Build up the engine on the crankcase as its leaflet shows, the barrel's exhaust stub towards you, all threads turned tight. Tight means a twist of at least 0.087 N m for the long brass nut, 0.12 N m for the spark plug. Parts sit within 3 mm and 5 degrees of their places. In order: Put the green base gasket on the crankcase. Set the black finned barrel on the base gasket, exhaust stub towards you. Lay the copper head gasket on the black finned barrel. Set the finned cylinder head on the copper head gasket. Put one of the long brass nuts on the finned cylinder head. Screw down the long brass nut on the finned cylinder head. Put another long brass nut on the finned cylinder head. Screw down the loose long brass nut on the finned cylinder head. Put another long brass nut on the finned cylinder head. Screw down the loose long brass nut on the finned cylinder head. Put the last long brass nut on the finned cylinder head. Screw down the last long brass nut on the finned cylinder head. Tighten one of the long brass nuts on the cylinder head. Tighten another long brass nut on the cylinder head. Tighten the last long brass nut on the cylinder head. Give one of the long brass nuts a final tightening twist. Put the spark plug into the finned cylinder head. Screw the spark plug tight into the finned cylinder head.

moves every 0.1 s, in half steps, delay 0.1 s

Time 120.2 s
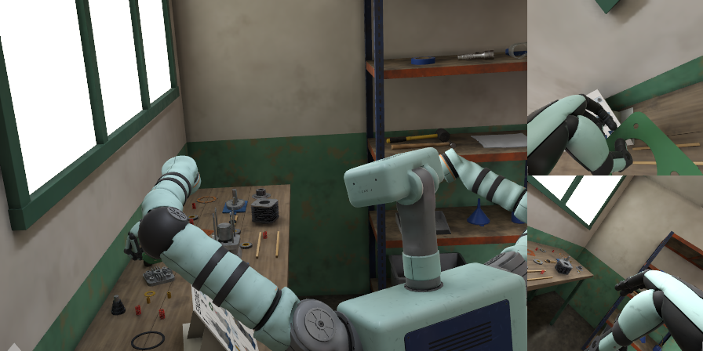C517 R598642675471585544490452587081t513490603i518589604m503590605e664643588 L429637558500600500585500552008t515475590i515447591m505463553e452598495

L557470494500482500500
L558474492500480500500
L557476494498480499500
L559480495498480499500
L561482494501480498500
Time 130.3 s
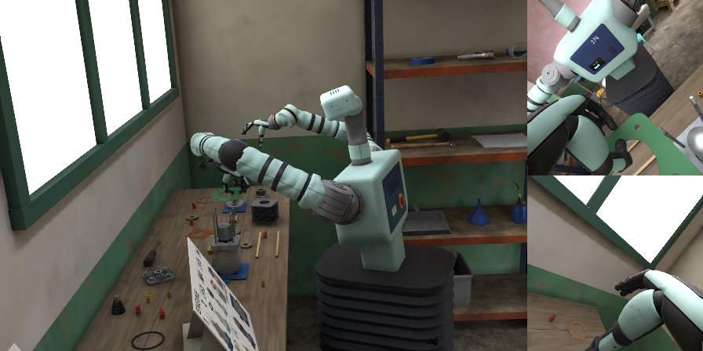C517 R478642863449585514435452559081t513490603i518589604m503590605e585643840 L467661736500600500400500505008t514475591i515447591m505463553e474611674

hold
hold
Lt500493496i501505498
hold
L501498494
hold
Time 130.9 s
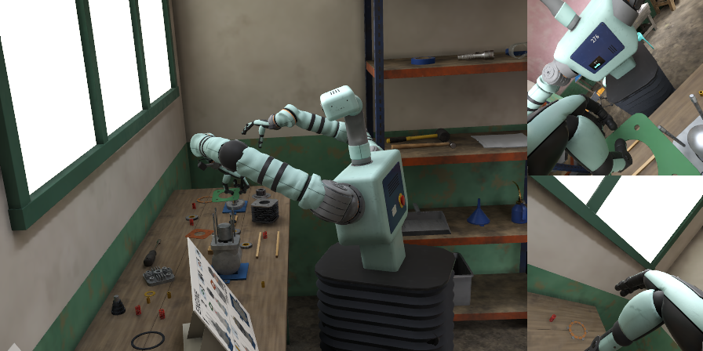C517 R478643863449585514435452559081t513490603i518589604m503590605e585643840 L467661736500600500400500505008t514475591i515447591m505463553e473611674

hold
hold
L501498492
L501498487497500501500
L500500480496500500500
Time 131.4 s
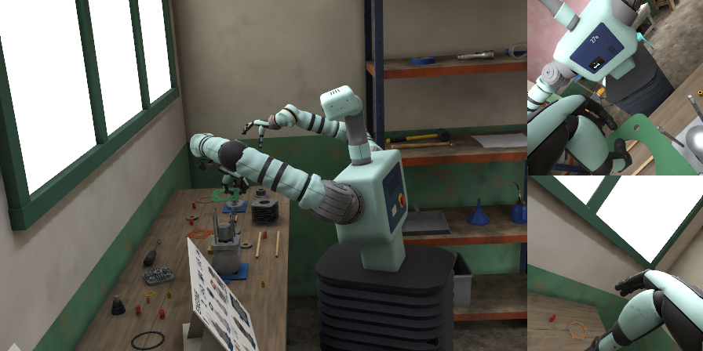C517 R478643863449585514435452559081t513490603i518589604m503590605e585643840 L467661735500600500400500505008t514475590i515446592m505463553e473611673

L499500471496500500500
L498502464493500501500e502492486
L498502458491500501500e502490486
L499500456489500500500
L497502457489500500500
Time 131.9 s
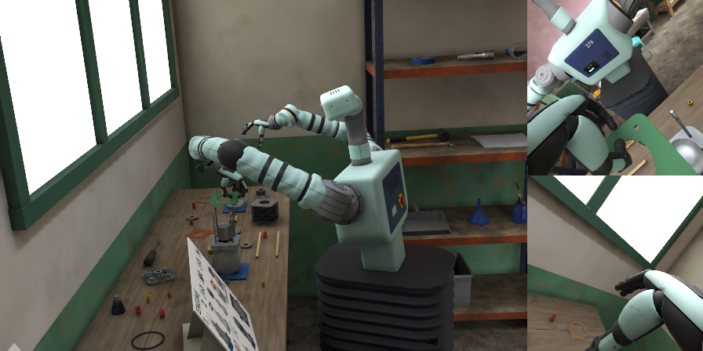C517 R478642863449585514435452559081t513490603i518589604m503590605e585643840 L466662727500600494400500504008t514475590i515446592m505463553e473609669

L497506462491500501500
L497506466493500501500
L499506476
L500506485497500501500
L502506490
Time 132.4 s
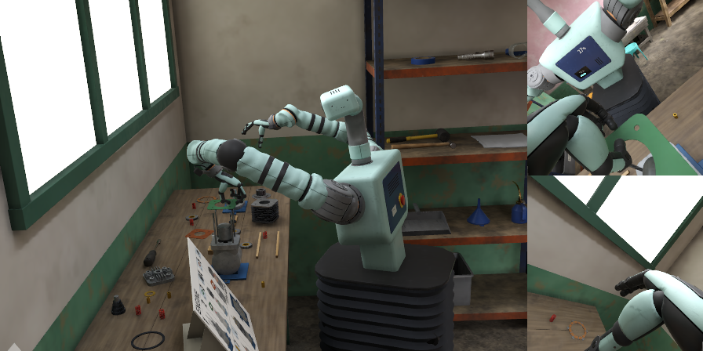C517 R478643863449585514435452559081t513490603i518589604m503590605e585643840 L465664718499599487400500504008t514475590i515446592m505463553e473608664

L502504494498500499500
hold
hold
hold
L501500498
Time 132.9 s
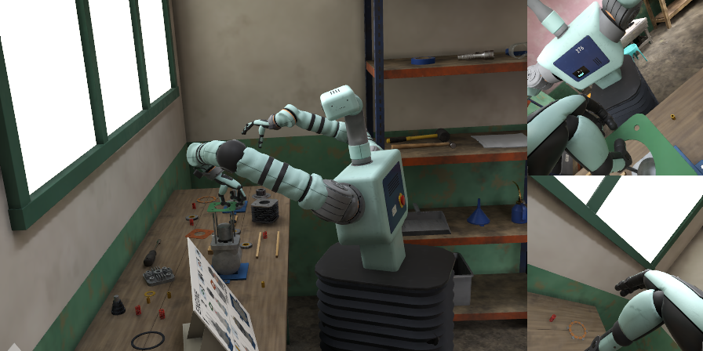C517 R478643863449585514435452559081t513490603i518589604m503590605e585643840 L465665717499599485400500504008t514475590i515446592m505463553e473609663

L501504498502500501500
L503510497
L503512497
L501510498
L501510498
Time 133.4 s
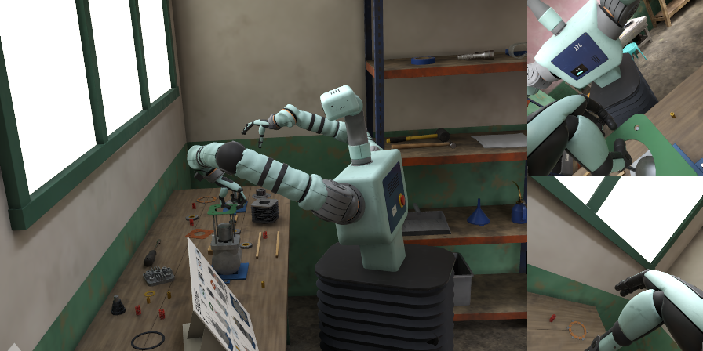C517 R478642863449585514435452559081t513490603i518589604m503590605e585643840 L465668717499599486400500504008t514475590i515446592m505463553e472610663

L502508496
L502504496
L502502496502500501500
hold
hold
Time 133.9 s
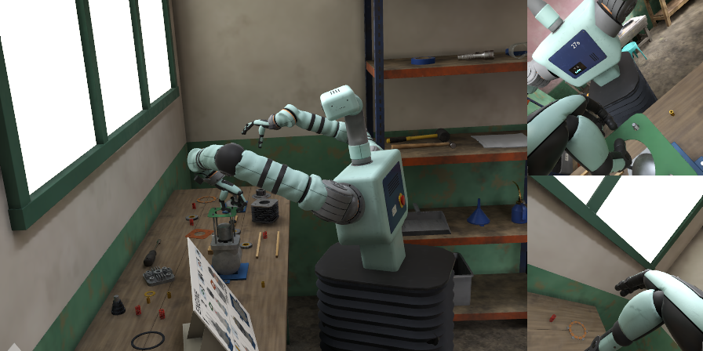C517 R478643863449585514435452559081t513490603i518589604m503590605e585643840 L465670717499599487400499504008t514475590i515446592m505463553e472611663

hold
R507498488496504500500t500505501i500495501m500494500
R515502474489506500500t500511501i500489501m500489500 L502502496
R523506456483512499500i500488501m500488500 L502506496t500494498i501506497
R528510440474516500500t500513500i500488500m500488500 L503508497
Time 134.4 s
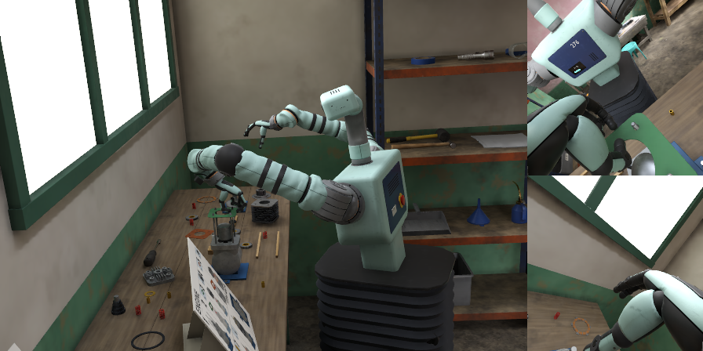C517 R480643859450586511438455564073t513496605i518581606m503582605e587642840 L465671717499599487400499504008t514475590i515446592m505463553e472611663

R528512429470518498500t500512500i500489500m500488500 L503510497
R526512424468518497500t500512500i500489500m500488500 L502510496
R521514420467518495500t500513500i500489500m500488500 L499506497
R516516416468518493500t500512500i500489500m500488500 L501502498
R511516413468518493500t500510500i500488500m500488500
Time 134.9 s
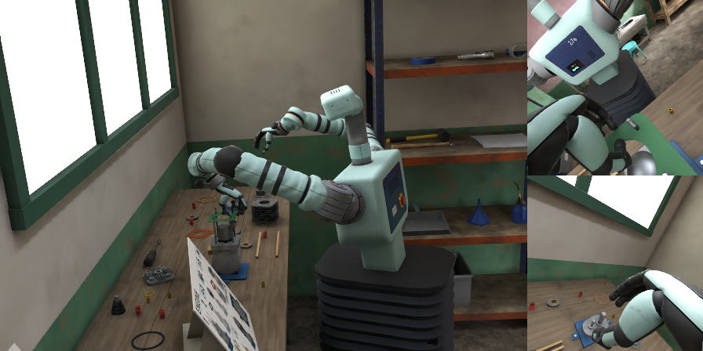C517 R487648839452588495450478584039t513514605i518565606m503565605e589639840 L465674717499599487400499504008t514475590i515446591m505463553e471613663

R507516412466518492500t500509500i500494500m500495500 L502498496
R504516410467518490500t500503500i500495500m500495500
R499518410467516490500t500504500
R494518408468514488500t501505498i500494498m500497499
R489520408466514488500t500501500i500499500m500499500
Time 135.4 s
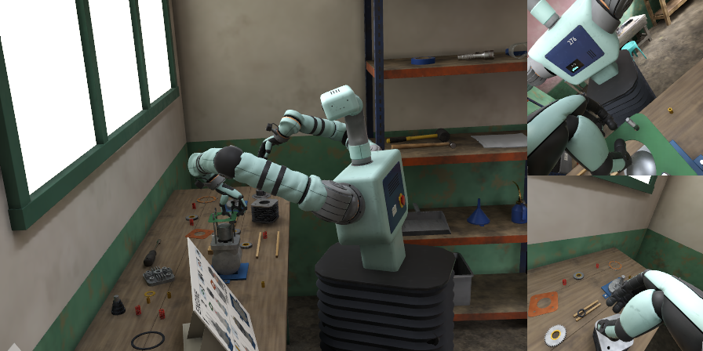C517 R488654814456587475465509593020t513523605i518555606m503555605e577639839 L465674717499599487400499504008t514475591i515447591m505463553e471613663

R485520409466514488500t500501500
R482518410469512487500
R479518411469512487500
R475520411467512486500
R470520413468510484500e431512468
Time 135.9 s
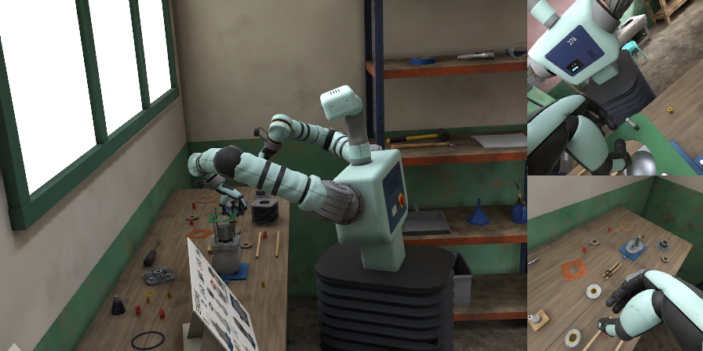C517 R483660788462581455481541589017t513525604i518554606m503554605e557642834 L465674717499599487400499504008t514475591i515447591m505463553e471613663

R466518416468508484500
R464518417468508484500t500499500
R460518420468508484500
R457520423468506484500
R453520426468504484500
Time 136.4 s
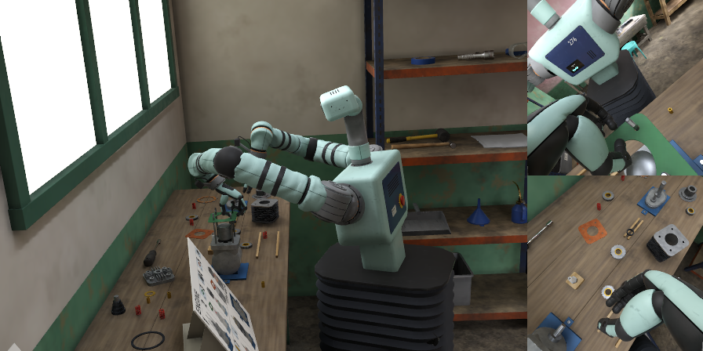C517 R472666765471569434498569573018t513524604i518554606m503554605e538647823 L465674717499599487400499504008t514475591i515446591m505463553e471613663

R449518430468504484500e447544440
R448516434470504485500
R455514437474504489500
R466510442480502491500
R481506448
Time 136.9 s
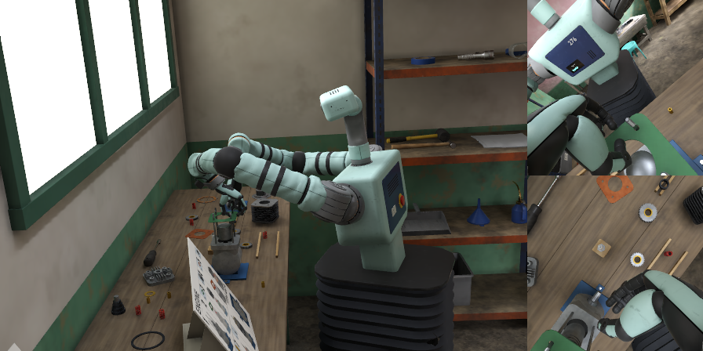C517 R459671745478553418512585551018t513524604i518554606m503554605e524656807 L465674717499599487400499504008t514475590i515446591m505463553e471613663

R492504453496500500500
R498502464
R500500480499502502500
R501498492
hold
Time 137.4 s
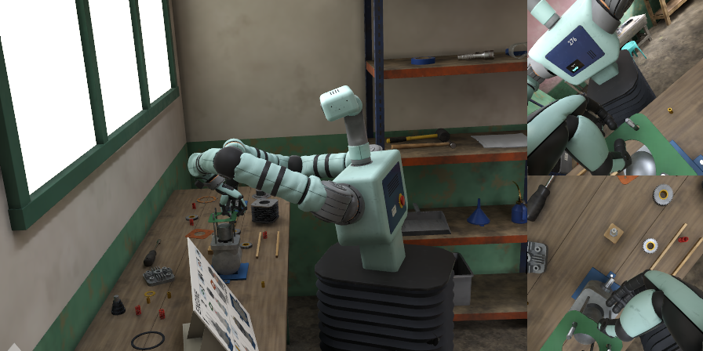C517 R457672735478550416513587548018t513524604i518554606m503554605e520658799 L465674717499599487400499504008t514475590i515446591m505463553e471613663

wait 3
Lt502494498
hold
hold
R501498494
R502500486
R502500481
R501498477e493506482
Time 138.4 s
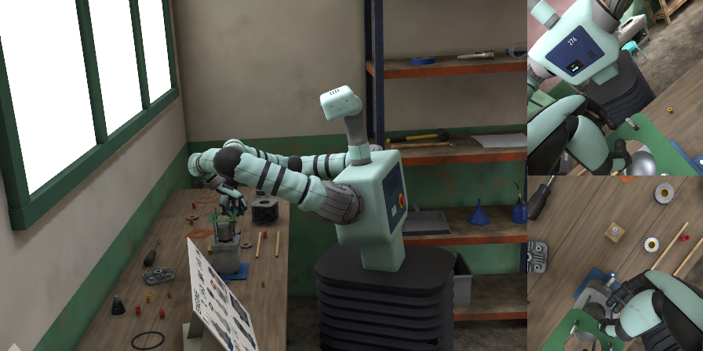C517 R457672734478550416513587548018t513524604i518554606m503554605e519658798 L465674717499599487400499504008t514475591i515446591m505463553e471613663

R501498477e492506479
R501498478
R501498483
R503496488
hold
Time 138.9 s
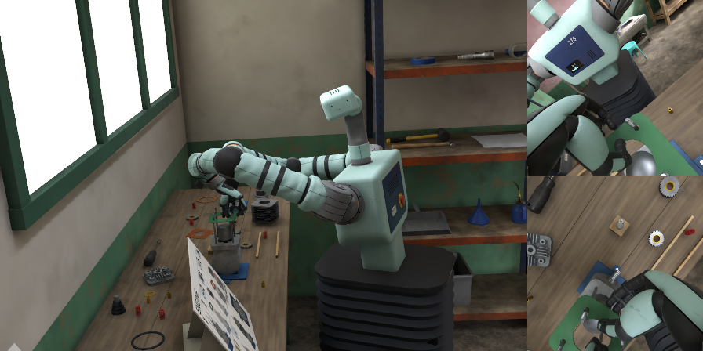C517 R456673729478550416513587548018t513524604i518554606m503554605e517659794 L465674717499599487400499504008t514475591i515446591m505463553e471613663

hold
Rt500503500i500496500m500497500
Rt500505500i500494500m500495500
Rm500495500
Rt500501500i500498500m500499500
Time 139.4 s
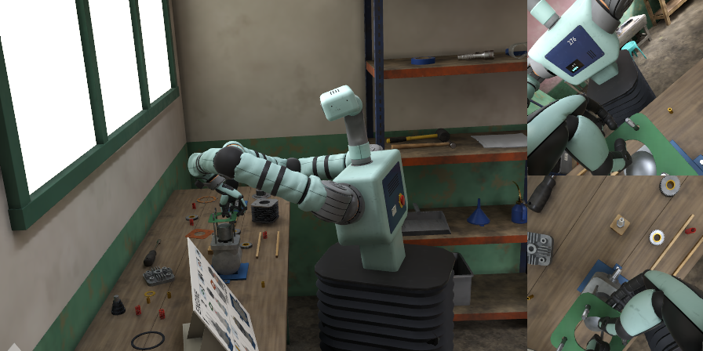C517 R456672728478550416513587548012t513527604i518551606m503551606e517659794 L465674717499599487400499504008t514475591i515446591m505463553e471613663

Rt500505499i500496499m500498499
Rt500501500i500500499m500499500
Rt500502499i500498499m500498499
Rt500503499i500498499m500498499
hold
Rm500499500
Ri500497499
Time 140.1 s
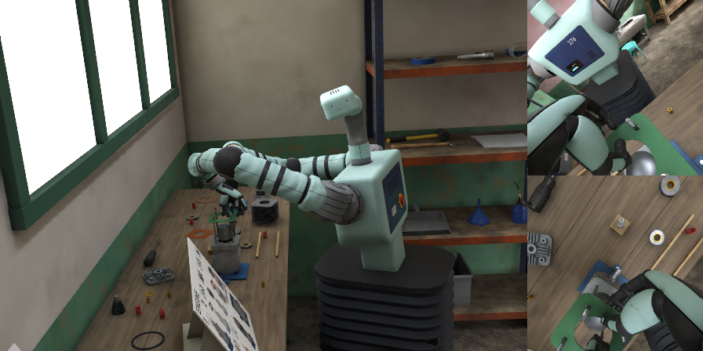C517 R456672728478550416513587548003t513532603i518547605m504548604e517659794 L465674717499599487400499504008t514475591i515446591m505463553e471613663

Lt501496498i501505498
Lt500499499i500502499
Rt500501500i500498500 Lt500501500i500499500
Lt500502500
Lt500503501i500498500
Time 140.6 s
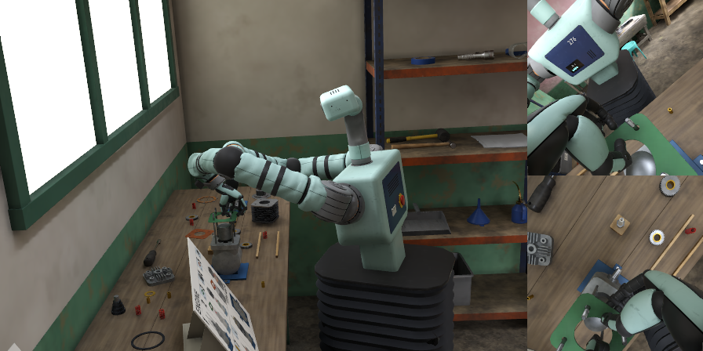C517 R456672728478550416513587548002t513532603i518545604m504548605e517659794 L465674717499599487400499504008t514475590i515446591m505463553e471613663

Rm500499500 Lt499505500i499495500m500501502
R503498499 Lt500507501i499493500m500500505
Rt500499500 Lm500500505
Lt500503500m500500505
Ri499500500m500501500 Lt500501499m500500505
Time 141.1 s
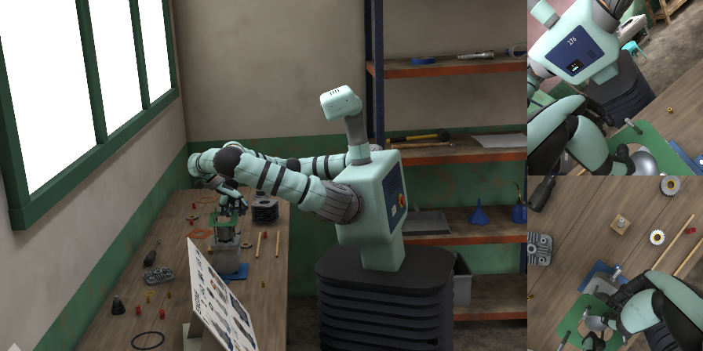C517 R456673728478550416513587548001t513532603i518545605m504547605e517659794 L465674717499599487400499504019t514482591i514439591m505463557e471613663

Rt500499500
Rt500499501 L503492499m500500503
Ri500502500 L503482499
Rt500501500 L504468502
Rt500499501i501503501m500501501 L504458502
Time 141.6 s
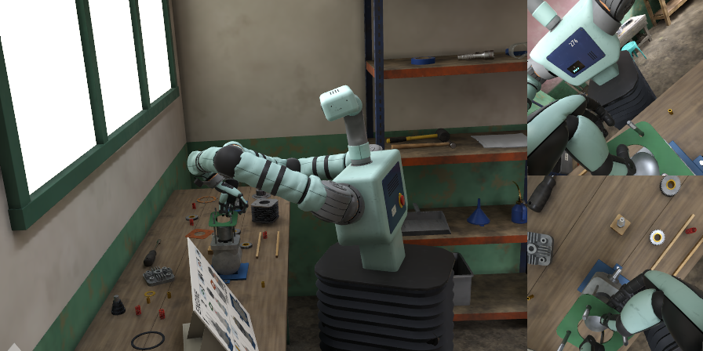C517 R456673728478550416513587548004t513531604i517546605m504548605e517659794 L465671717499599487400499504019t514482590i514438591m505463562e471612663

L504446500
Rt500499500 L504438500
L503446499
L503462499
L502480501
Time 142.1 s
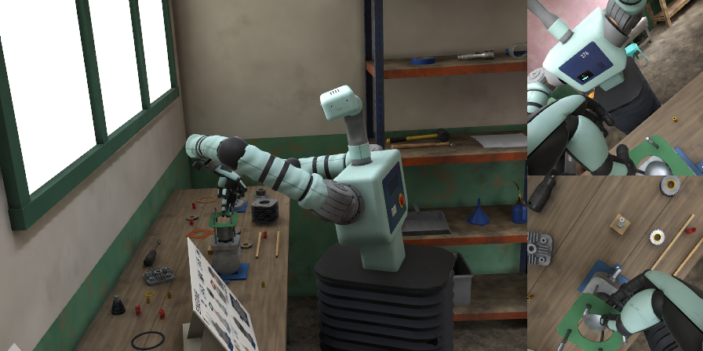C517 R456673728478550416513587548006t513530604i518548606m503549606e517659794 L465658717499599487400499504019t514482590i514438591m505463562e474606663

hold
L504498500
hold
hold
R502504501
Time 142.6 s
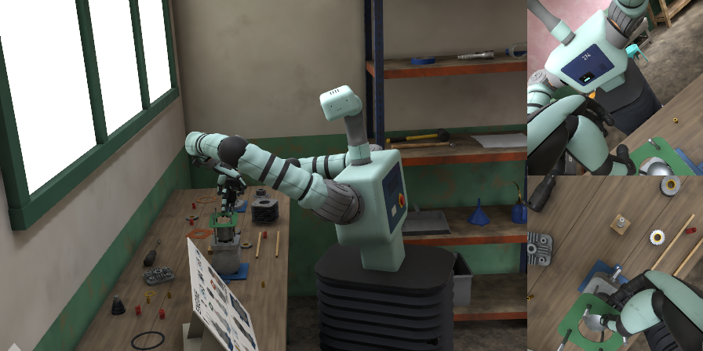C517 R456673728478550416513587548006t513530604i518548606m503549606e517659794 L465656717499599487400499504019t514482590i514438591m505463562e475605663

R502512501
R504520500
R504524500
R502526501
R502528501
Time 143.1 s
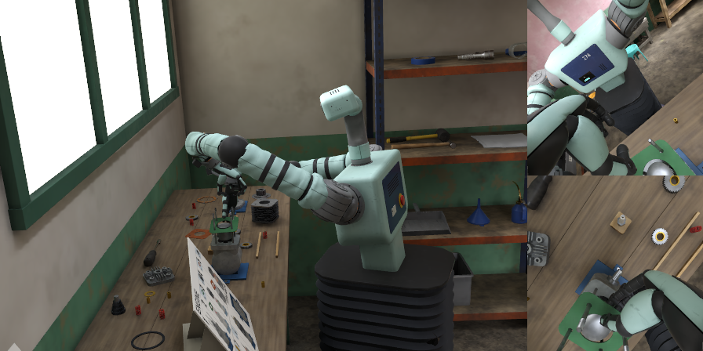C517 R456678728478550416513587548006t513530604i518548606m503549606e518662794 L465656717499599487400499504019t514482590i514438591m505463562e475605663

R503528499
R503528499
R504526502
R504520502
R504516502
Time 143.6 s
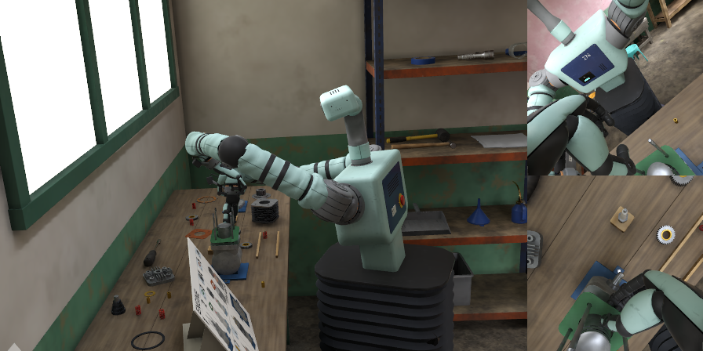C517 R456686728478550416513587548006t513530604i518548606m503549606e519667794 L465656717499599487400499504019t514482590i514438591m505463562e475605663

R502514501e502516494
R502510505
R501508507
R501508507m500504501
R502506510i500501500m500506502
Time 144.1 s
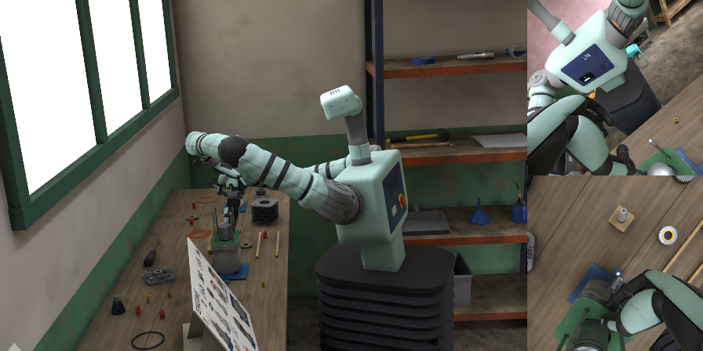C517 R456690729478550416513587548003t513530604i518547605m504544604e520670794 L465656717499599487400499504019t514482590i514438591m505463562e475605663

R503504512
R503502512i500504501m499508503
R502502512
R501500507i500502500m499507502
Ri500500499m500501501
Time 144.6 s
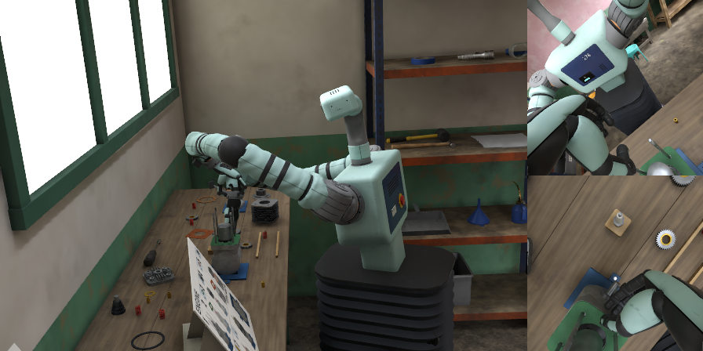C517 R457691732478550416513587548008t513530604i518549606m503551606e522671796 L465657717499599487400499504019t514482590i514438591m505463562e475605663

Rm501497499
hold
Ri500500501
R503496503
R503494512
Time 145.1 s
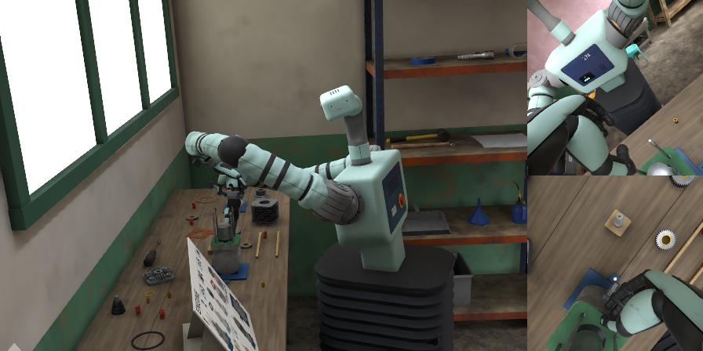C517 R457691732478550416513587548007t513530604i518549605m504549605e522671797 L465656717499599487400499504019t514482590i514438591m505463562e475605663

R504492521
R506486537
R505478550
R504476547
R505480535
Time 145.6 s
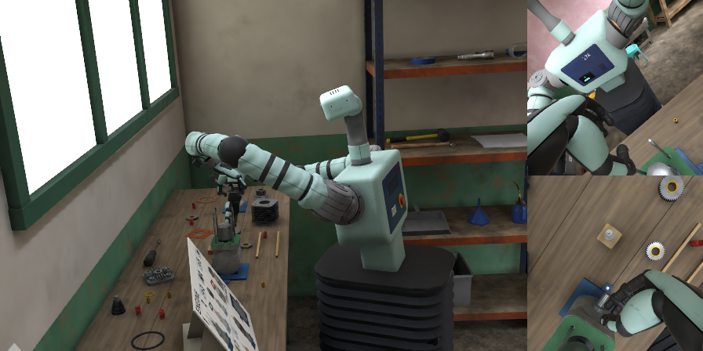C517 R457688742478550416513587548007t513530604i518549606m504549605e524669802 L465656717499599487400499504019t514482590i514438591m505463562e475605663

R503488519
R502494505
hold
hold
hold
B500495503
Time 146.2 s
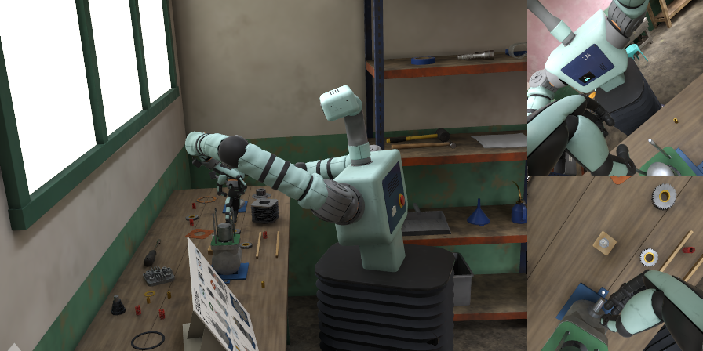C517 R457686746478550416513587548007t513530604i518549606m504549605e525667805 L465656717499599487400499504019t514482590i514438591m505463562e475605663

B500486508
B499476513
B499466518
B499457524
B499450528
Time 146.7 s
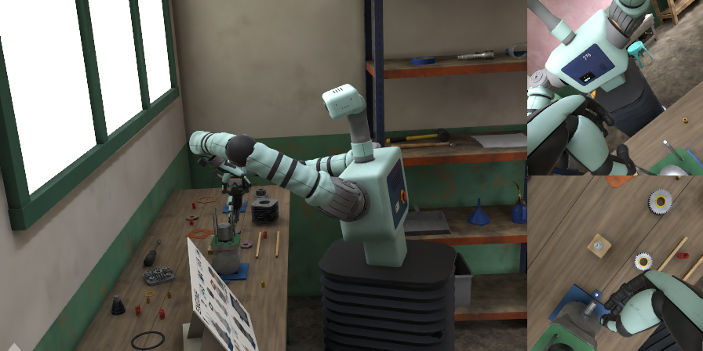C517 R460686751482550415511586549007t513530604i518549606m504549605e526667812 L469656722499599487400499499019t514482590i514438591m505463562e481605669

B499444531
B500440533
B500436535
B500434537
B500434537
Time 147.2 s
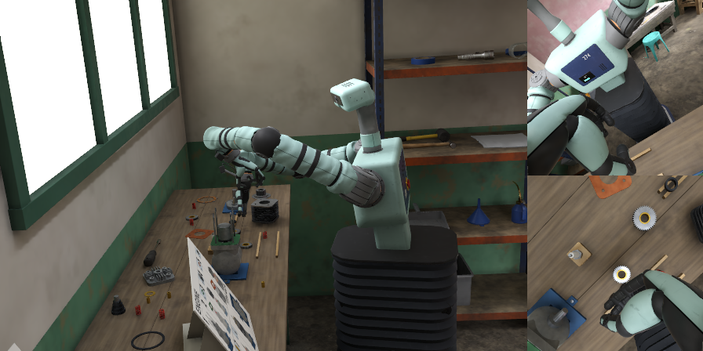C517 R468686766493550414504586550007t513530604i518549606m504549605e525667834 L480657739501599487401499487019t514482590i514438591m505463562e498605686

B499436535
B499438534
B500442532
B500448529
B499456525
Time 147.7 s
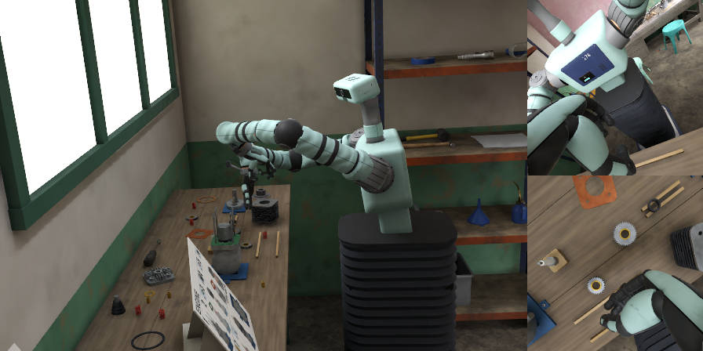C517 R474686783505550413498587550007t513530604i518549606m504549605e521667858 L490656758503599487404499474019t514482590i514438591m505463562e514605707

B499464520
B499473514
B499483509
hold
hold
